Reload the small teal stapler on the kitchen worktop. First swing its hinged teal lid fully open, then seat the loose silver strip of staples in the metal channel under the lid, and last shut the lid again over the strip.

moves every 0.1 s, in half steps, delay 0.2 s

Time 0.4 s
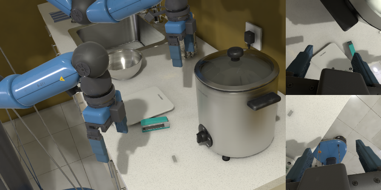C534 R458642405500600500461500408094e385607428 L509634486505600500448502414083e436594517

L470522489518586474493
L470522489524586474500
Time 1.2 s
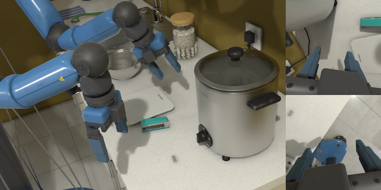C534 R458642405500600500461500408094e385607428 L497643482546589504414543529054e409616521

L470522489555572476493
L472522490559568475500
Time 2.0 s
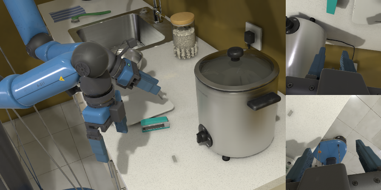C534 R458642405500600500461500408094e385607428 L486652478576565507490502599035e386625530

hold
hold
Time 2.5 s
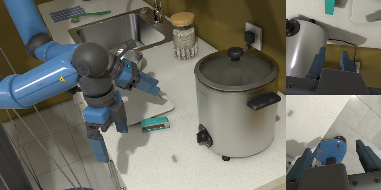C534 R458642405500600500461500408094e385607428 L486652478576564506492500600035e385625531

R500546500e498544499 L500546500e500544500
R500548500e498544501 L502548501e500542500
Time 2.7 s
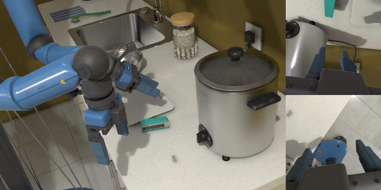C534 R458645405500600500461500408094e385608428 L485655478576564506492500600035e385627531

R500546500e498542501 L500546500e500542500
R500536500e500540500 L500536500e500540500
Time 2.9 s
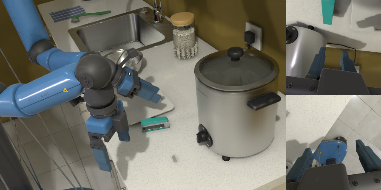C534 R458650405500600500461500408094e385613428 L485660478576564506492500600035e385632531

R500518500e502530499 L498518499e501534498
hold
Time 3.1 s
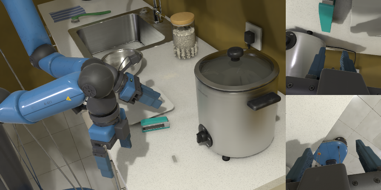C534 R458656405500600500461500408094e385618428 L486666478576564506492500600035e385636531

hold
L499500502
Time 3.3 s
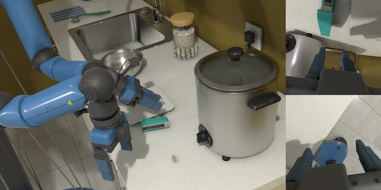C534 R458657405500600500461500408094e385621428 L485667477576564506492500600035e385640531

L499502502
L500500500500500500497
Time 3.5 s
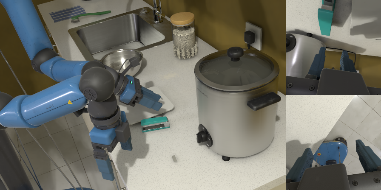C534 R458657405500600500461500408094e385621428 L485667477576564506492500600035e386640531

L500504492500500500497
L499512481
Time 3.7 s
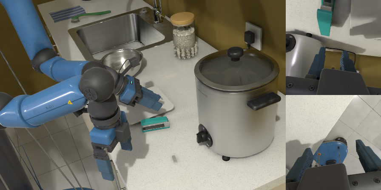C534 R458657405500600500461500408094e385621428 L485667478576564506492500600035e385640531

L501520475500498500500
L506530473
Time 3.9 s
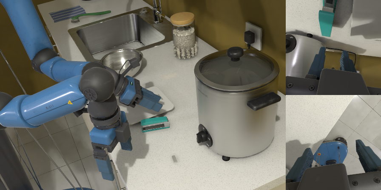C534 R458657405500600500461500408094e385621428 L486668476576564506492500600032e386640530

L512534480
L515534492
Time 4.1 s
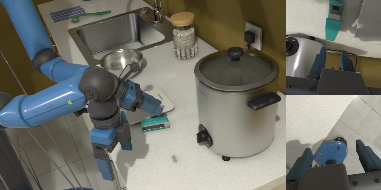C534 R458657405500600500461500408094e385621428 L486670473576564507491500600032e387640529

L515528500500500500500
L512518501500500500468
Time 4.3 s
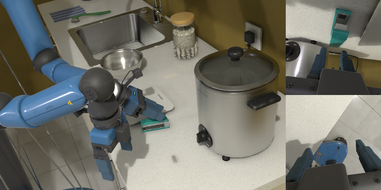C534 R458657405500600500461500408094e385621428 L487674472576564507491500600032e388639527

L506510502
hold
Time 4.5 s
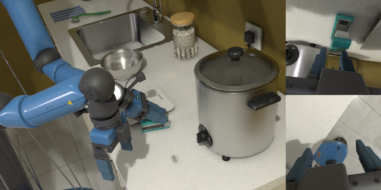C534 R458657405500600500461500408094e385621428 L489677472576564507491500600032e389639526

hold
hold
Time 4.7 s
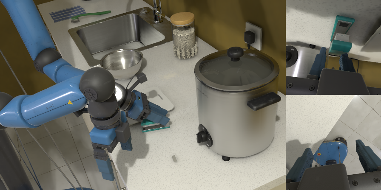C534 R458657405500600500461500408094e385621428 L490678472576564507491500600029e390639526

hold
hold
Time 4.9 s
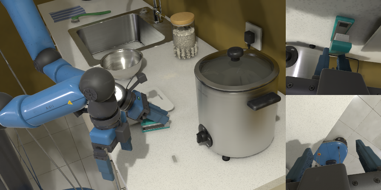C534 R458657405500600500461500408094e385621428 L489678472576564507491500600020e390639526

L499502502
L499506502499500502500
L498508501500500506500
L496510499500500508500
R500500500 L498510499499500512500
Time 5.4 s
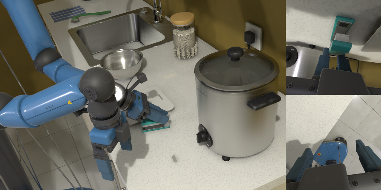C534 R458657405500600500461500408094e385621428 L489678472576565507491500600020e390639526

L498510501498500520500
L498510501499500525500
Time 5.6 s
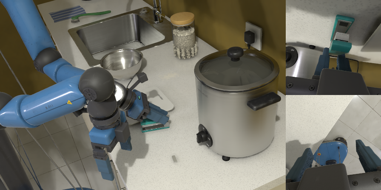C534 R458657405500600500461500408094e385621428 L489678472574566507491500600020e390638525

L499510502498500529500
L499506504497494532500
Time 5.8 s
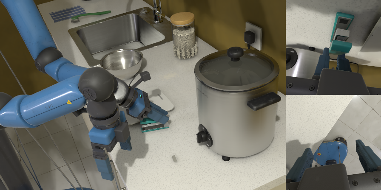C534 R458657405500600500461500408094e385622428 L489678472569572506491500600020e392638525

L500502506497484532500
L500502508495478534500
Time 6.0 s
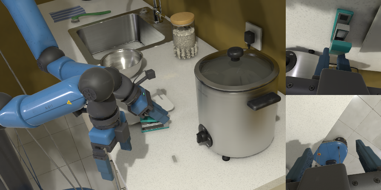C534 R458657405500600500461500408094e385622428 L489678472561579506490500600020e394637523

L499502510493476533500
L499502510493476533500
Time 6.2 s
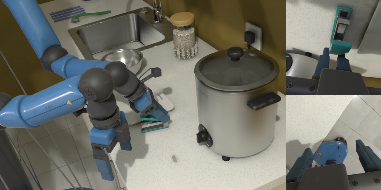C534 R458657405500600500461500408094e385622428 L489678472551586509483500599020e399635521

L497502510491476531500
L497502510489476530500
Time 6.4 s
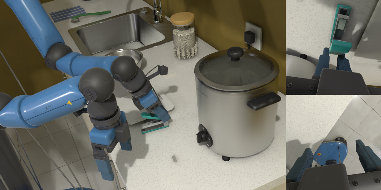C534 R458657405500600500461500408094e385622428 L489678473539592510474500597020e404633518

L497502510487476532500
L498502506487482532500
